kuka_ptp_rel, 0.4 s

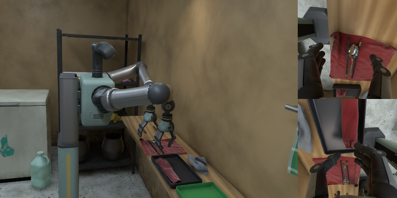R joints 121 57 -117 130 -80 13 -20, 409 -273 113, 0 0 -100, -100 -2 0, 34, tips 0 -27 145, 23 25 147, 0 25 147, -23 25 147. L joints 111 13 -109 117 -68 11 13, 409 16 75, 0 0 -100, 100 1 0, 119, tips 0 70 146, 23 -68 147, 0 -67 147, -23 -68 147. Torso joints 710. Base. Camera -113 -1521 691, 30 93 -23, 95 -30 6

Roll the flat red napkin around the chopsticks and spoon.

R: PTP_REL {A1 2.55, A2 -4.65, A3 -3.64, A4 1.66, A5 4.72, A6 0.46, A7 5.41}
R: GRIP(34.6)
L: PTP_REL {A1 0.00, A2 0.41, A3 0.28, A4 1.92, A5 -0.03, A6 -0.56, A7 1.45}
L: GRIP(107.9)
L: SET_thumb({thumb_x 0.0, thumb_y -4.5, thumb_z -0.1})
L: SET_index({index_x 0.0, index_y 7.3, index_z -0.3})
L: SET_middle({middle_x 0.0, middle_y 7.1, middle_z -0.6})
L: SET_ring({ring_x 0.0, ring_y 9.3, ring_z -0.6})
